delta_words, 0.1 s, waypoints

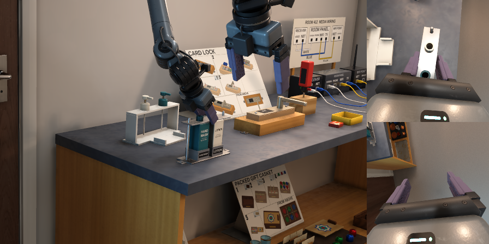R 161 202 1168, 23 90 37, 75 8 -66, 94. L 102 448 1848, 40 75 53, 73 9 -68, 43. Camera 580, 1 25 97, 100 -6 0

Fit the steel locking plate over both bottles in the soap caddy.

R right 0 tipaway 0 L right 0 tipaway 0 open 11
